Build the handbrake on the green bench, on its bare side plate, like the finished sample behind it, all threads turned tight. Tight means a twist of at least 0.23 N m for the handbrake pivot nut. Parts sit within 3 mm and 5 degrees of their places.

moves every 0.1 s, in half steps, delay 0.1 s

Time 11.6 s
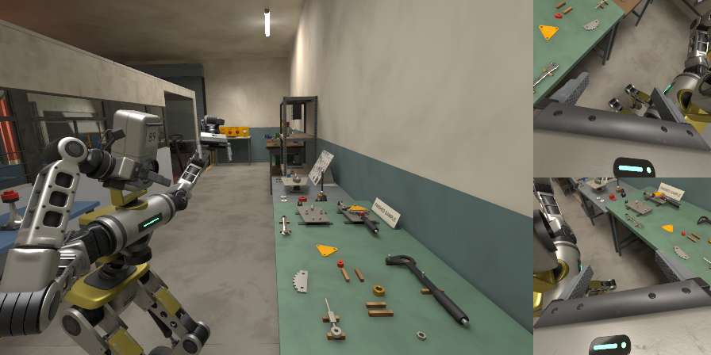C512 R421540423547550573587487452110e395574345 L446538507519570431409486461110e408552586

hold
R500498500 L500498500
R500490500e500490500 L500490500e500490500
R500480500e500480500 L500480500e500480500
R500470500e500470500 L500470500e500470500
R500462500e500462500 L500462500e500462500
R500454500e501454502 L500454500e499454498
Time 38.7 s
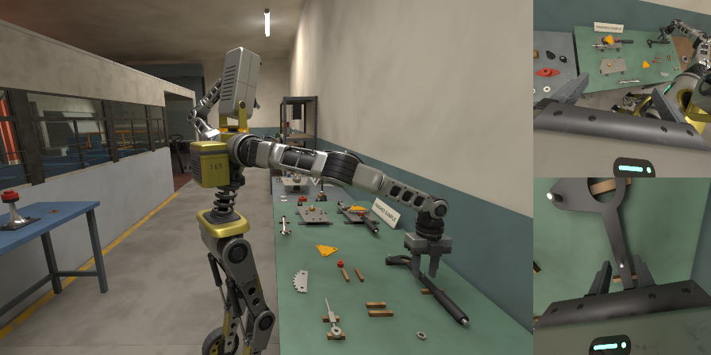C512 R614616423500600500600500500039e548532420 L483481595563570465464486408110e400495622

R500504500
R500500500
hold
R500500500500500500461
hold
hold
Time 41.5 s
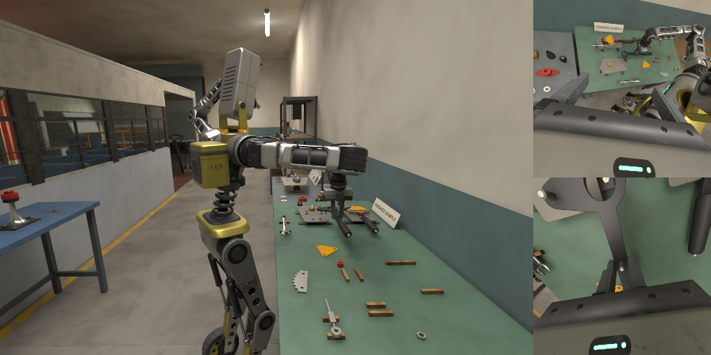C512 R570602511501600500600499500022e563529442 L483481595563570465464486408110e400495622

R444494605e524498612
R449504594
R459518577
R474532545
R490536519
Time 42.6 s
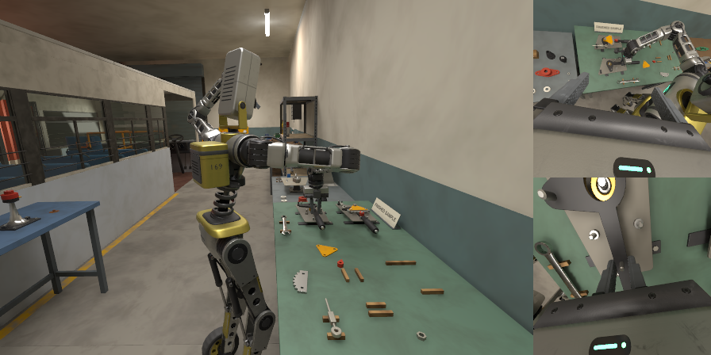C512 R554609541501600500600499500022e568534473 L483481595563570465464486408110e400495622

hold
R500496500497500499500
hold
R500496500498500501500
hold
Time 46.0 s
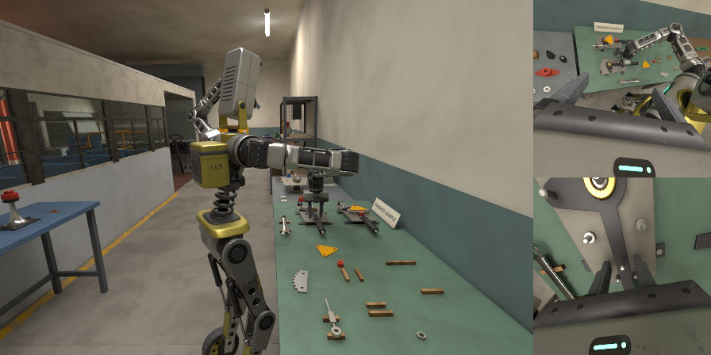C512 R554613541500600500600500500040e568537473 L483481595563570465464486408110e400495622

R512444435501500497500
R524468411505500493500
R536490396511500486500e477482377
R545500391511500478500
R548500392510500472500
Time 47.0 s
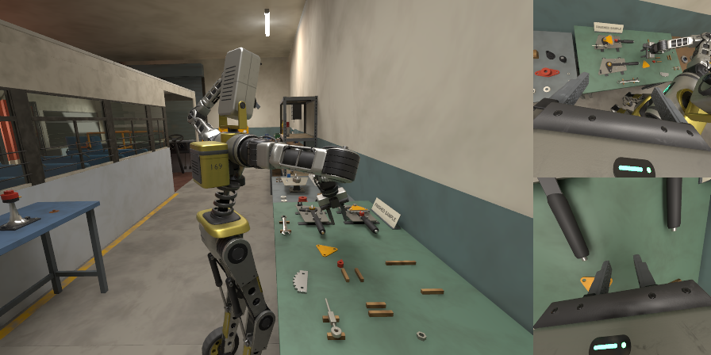C512 R571601491535593509594465498040e546529417 L483481595563570465464486408110e400495622

R511502377482504496500
R502500377482504500500
R495500377482506500500e401492457
R485500379481506503500e402492463
R477500381482504505500e403490474
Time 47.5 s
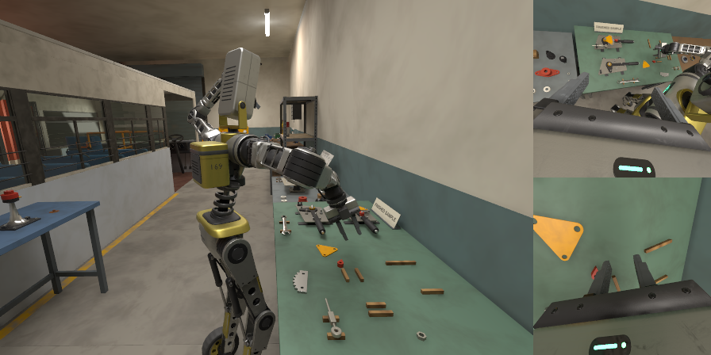C512 R573601457541591493591459501040e518527401 L483481595563570465464486408110e400495622

R468500381483504506500e403480482
R458500384485504510500e408478491
R449502389492502520500e413470498
R443502394501502529500e423468504
R437502400510502533500e437466508
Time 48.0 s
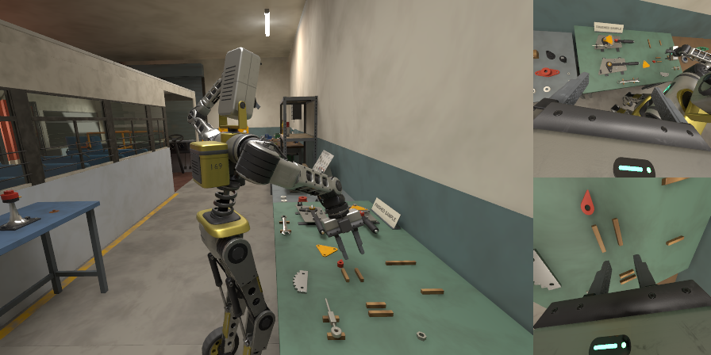C512 R562601425531593480595469503040e492521397 L483481595563570465464486408110e400495622

R433502404517502532500e445470511
R433502404519500528500e454478510
R435500405519498524500e460490509
R443500412515498515500e468498508
R456504424509500509500e478504505
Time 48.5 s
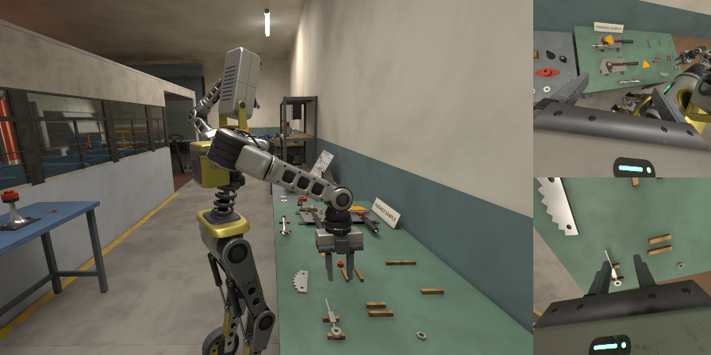C512 R544601398504600495600496499040e477515400 L483481595563570465464486408110e400495622

R472514447505500504500
R485520472
R494514489
hold
hold
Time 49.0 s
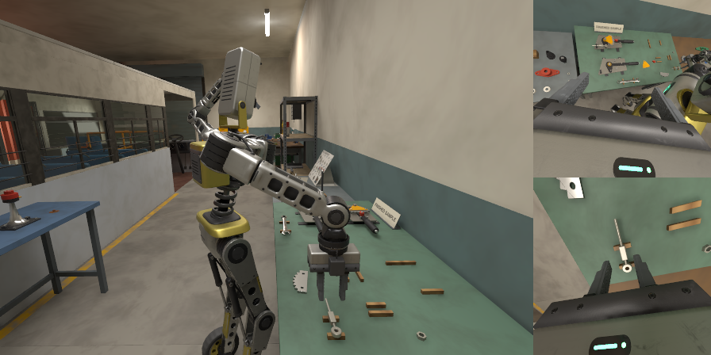C512 R536604386500600500600500499040e473516400 L483481595563570465464486408110e400495622

hold
hold
R501524502500500500492
R501546502
R503550501
R503542501e515524494
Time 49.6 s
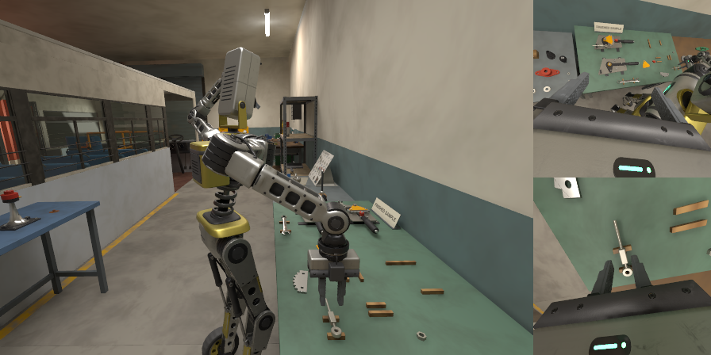C512 R536609386500600500600500499032e475518399 L483481595563570465464486408110e400495622

R500536500500498500500
R500530500
R500516500
R500504500
hold
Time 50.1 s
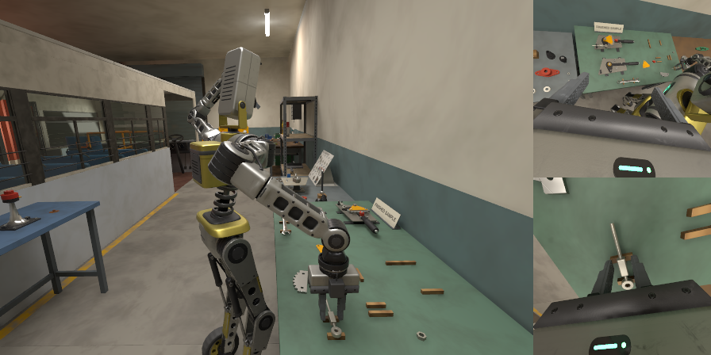C512 R537618386500600500600500500032e478522398 L483481595563570465464486408110e400495622

hold
R500500500500500500469
hold
hold
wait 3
R501472502
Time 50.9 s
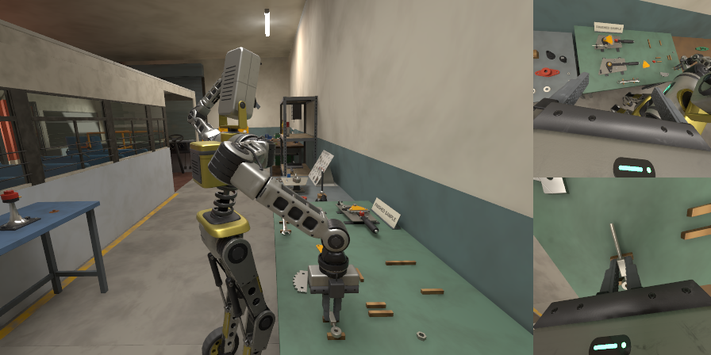C512 R537618386500600500600500500013e478522398 L483481595563570465464486408110e400495622

R501444511
R503442546e481472507
R508456581e489478506
R516476604e509486500
R518490614e527494495
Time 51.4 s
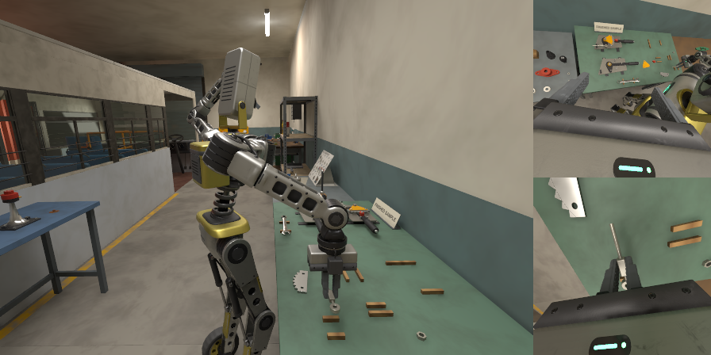C512 R538607396500600499600500500013e475517400 L483481595563570465464486408110e400495622

R522494617e538504491
R522496617e554512490
R527496617e569514489
R528496616e581522492
R529496618e596528498
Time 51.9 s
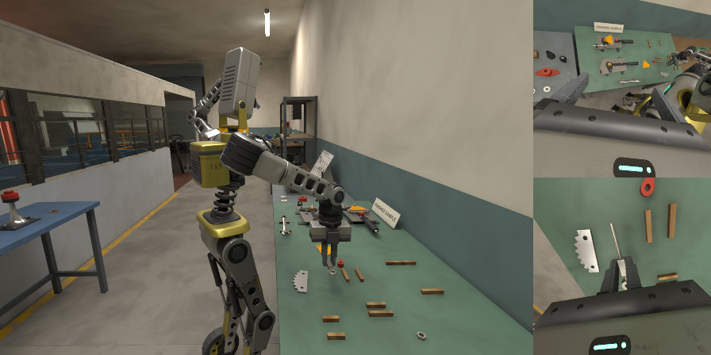C512 R544605428500600499600500500013e488518397 L483481595563570465464486408110e400495622

R527496617
R522494617
R519496619
R514496619
R510496619
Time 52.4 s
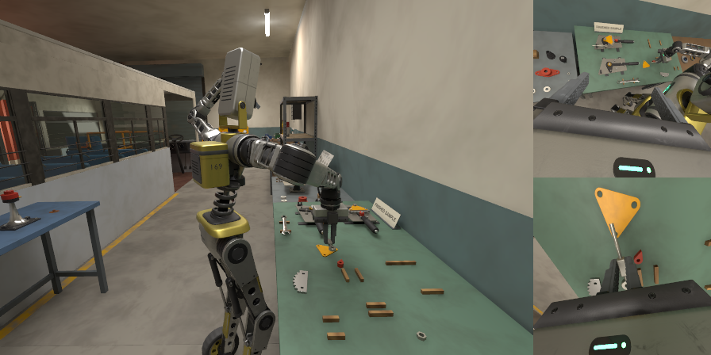C512 R552604460500600499600500500013e519525401 L483481595563570465464486408110e400495622

R503496620
R499496620
R494496620e602514605
R487496619e590506613
R485496618e574510617
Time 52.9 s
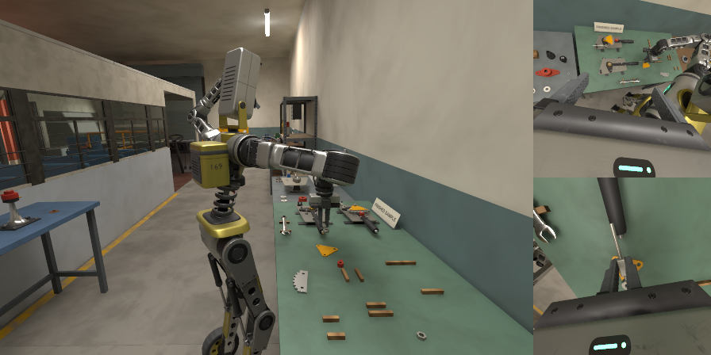C512 R553603493500600499600500500013e551531423 L483481595563570465464487408110e400495622

R480496618e559516623
R478494619e545514627
R477494617e531512626
R476494618e519510623
R476496618e507506622
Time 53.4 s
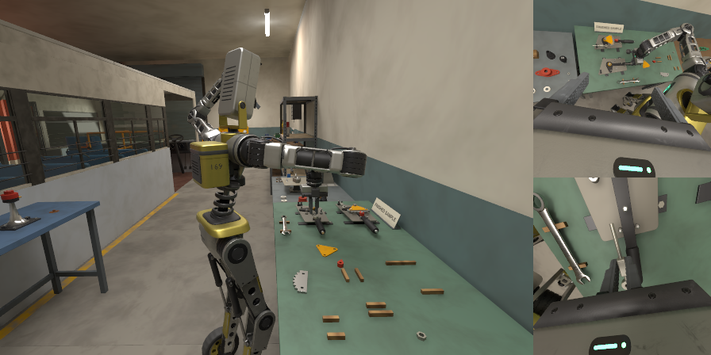C512 R549602523500600499600500500013e567535458 L483481595563570465464486408110e400495622

R477494617
R479494617
R482494617
R484494616
R488498607
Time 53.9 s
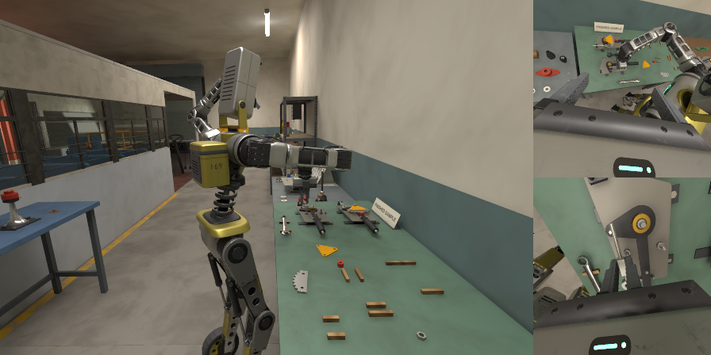C512 R543601558500600499600500500013e565536491 L483481595563570465464486408110e400495622

R493504591502500499500
R495518556
R498530526
R501524506
hold
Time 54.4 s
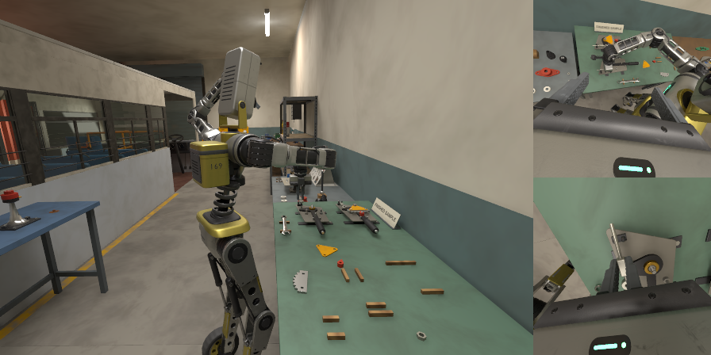C512 R541604579500600499600500500013e557539509 L483481595563570465464486408110e400495622

hold
hold
hold
R502510499
R502518499
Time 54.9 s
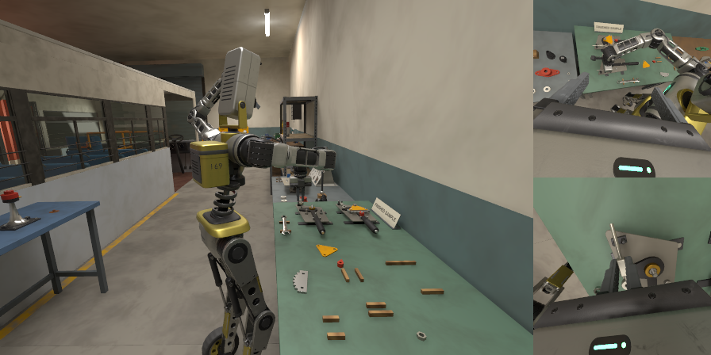C512 R541605579500600500600500500013e557540509 L483481595563570465464486408110e400495622

R502522499
R500520500
R500522500
R500522500
hold
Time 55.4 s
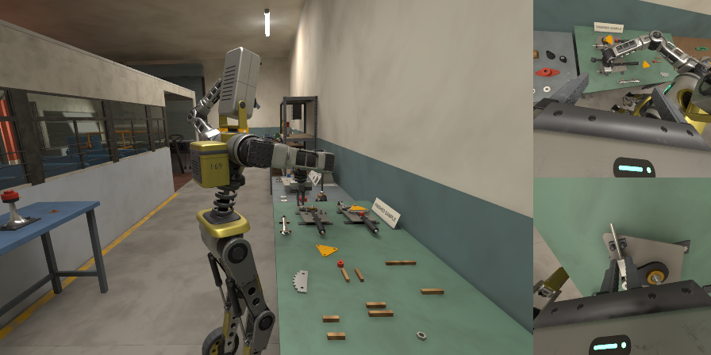C512 R541612579500600500600500500013e556542509 L483481595563570465464486408110e400495622

R500504500
hold
hold
R499504498500500500540
R499504498500500500540
R500502500500500500531
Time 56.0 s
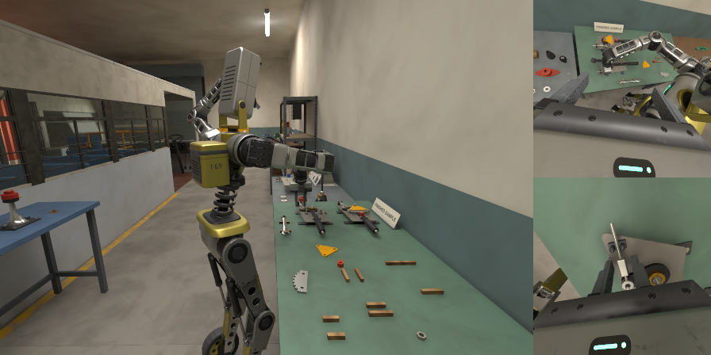C512 R541613578500600500600500500046e556543509 L483481595563570465464486408110e400495622

hold
hold
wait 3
R499470498
R503442494
R519436472504500498500
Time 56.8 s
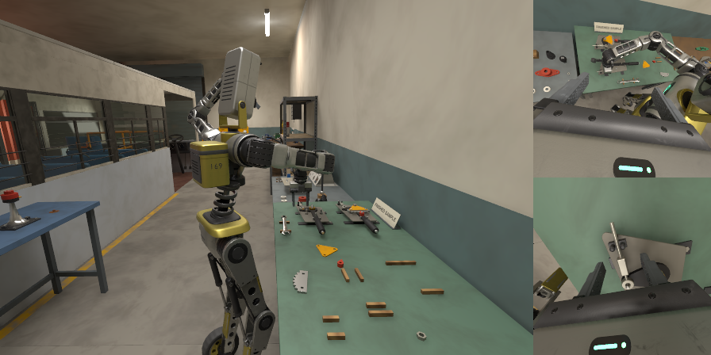C512 R541610578500600500600500500062e556542509 L483481595563570465464486408110e400495622

R539448444511502494500
R565470430526502484500
R583490426538500474500
R586498417538500469500
R578500412529500469500
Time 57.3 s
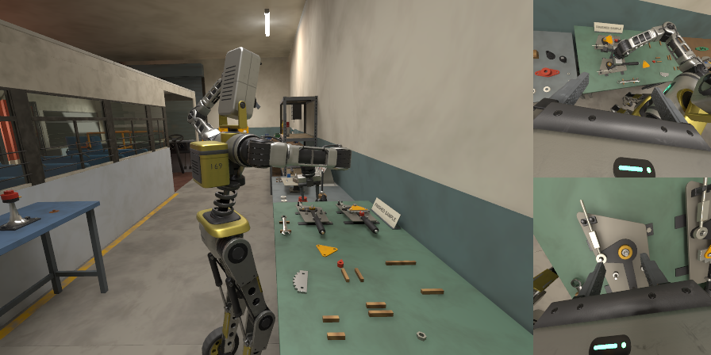C512 R554599564513598518599487498062e567535485 L483481595563570465464486408110e400495622

R566500401511502478500
R554502391497504486500e491484392
R541502384490502489500
R531502381489502492500
R520502377487504493500
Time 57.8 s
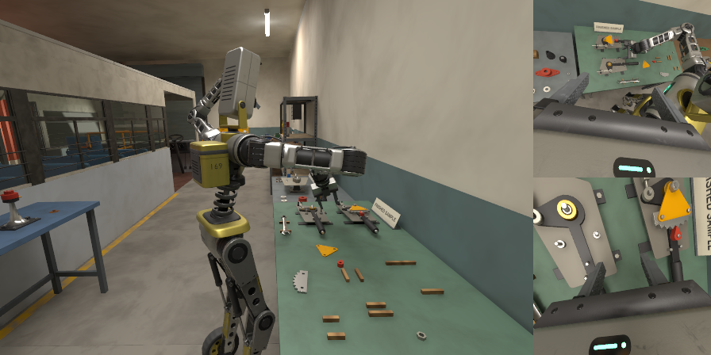C512 R571599535532591527595469495062e566533451 L483481595563570465464486408110e400495622

R510502376486504494500
R497502376483504502500
R488502376480504513500
R477504377479502520500
R466504378482502525500
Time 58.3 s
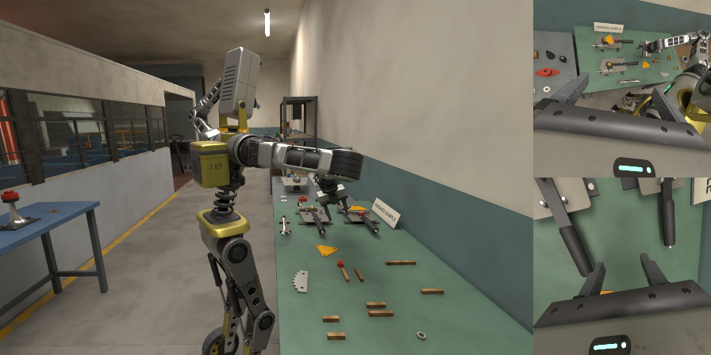C512 R571599501532594513595468497062e552530424 L483481595563570465464486408110e400495622

R456504381484502526500
R452502385487500527500
R447502388490500525500e394494438
R442502393495500521500e383496443
R443502403498500514500e382496455
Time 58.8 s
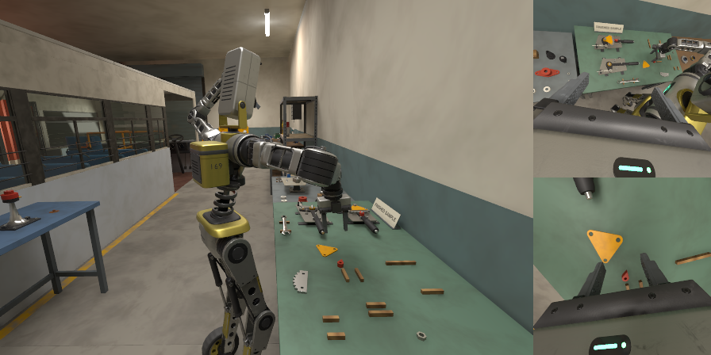C512 R559600468508600500600492499062e527527404 L483481595563570465464486408110e400495622

R452502417500500509500e392492470
R464502435499500507500
R477500456
R488500477
hold
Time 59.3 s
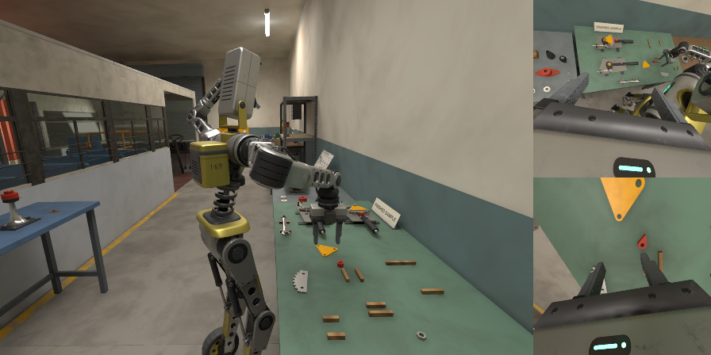C512 R547600448500600500600500499062e500525397 L483481595563570465464486408110e400495622

hold
hold
B497500495
B490500480
R499500498 B482501463
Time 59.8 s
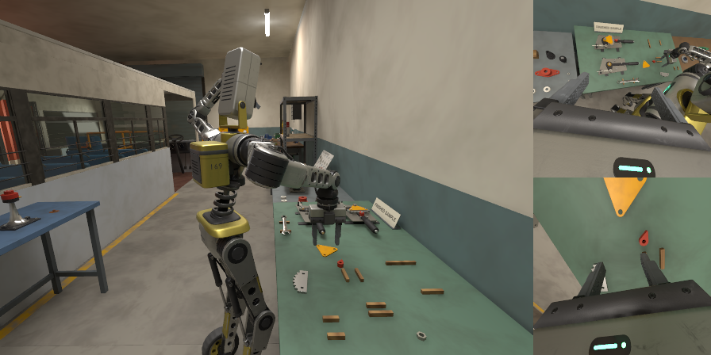C512 R546601447500600500600500499062e498525396 L483481595563570465464486408110e400495622

L498498496 B476501451
R498500496 B475501450
R499500498 B479501460
B489500478
R502500504
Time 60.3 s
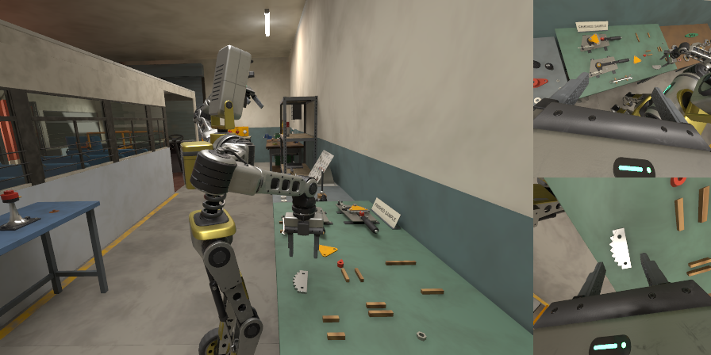C512 R523601428500600500598500483062e468525386 L485480584556570455449487415110e408494625

R505500504 L504502503
hold
hold
hold
hold
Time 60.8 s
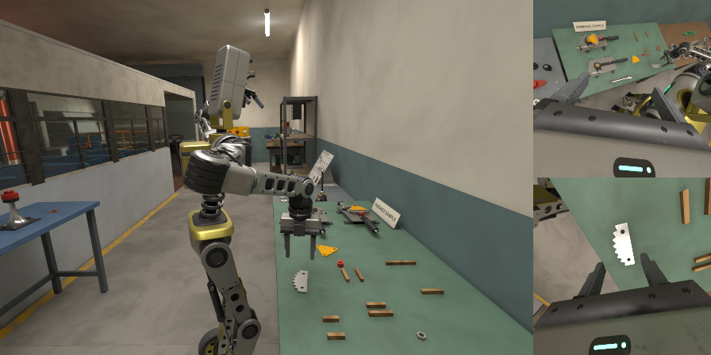C512 R522600427500600500598500482062e467525385 L486481583556570455448486415110e408495625

hold
hold
hold
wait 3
R500526500
R500550500
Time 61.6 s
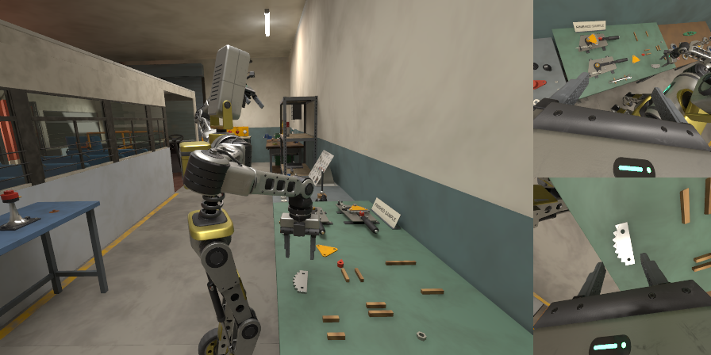C512 R522601427500600500598500482062e467525385 L486481583556570455448486415110e408495625

R502558499
R502556499
R500550500e526508498
R500542500
R500536500
